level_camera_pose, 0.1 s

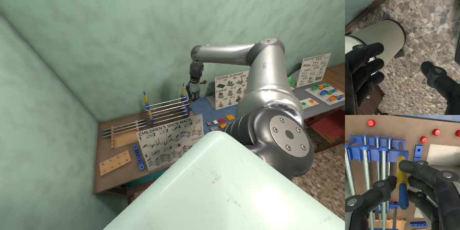R 137 574 601, 0 100 -2, 48 -2 -88, 11, tips 0 -15 144, 23 4 144, 0 13 144, -23 5 144. L -77 1092 -469, 2 91 -41, 25 39 88, 50, tips 0 34 145, 23 -33 147, 0 -33 147, -23 -33 147. Base. Head -41 52. Camera 1616, 0 78 62, 100 0 0
R534643400500600498548498412011t500500500i500500500m500500500r500500500 L481773133502591459525539588050t500500500i500500500m500500500r500500500 B500500500 E500500

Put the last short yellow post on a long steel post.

R534646400500600498548498412000t500519491m500479490 L481773133502591459525539589050
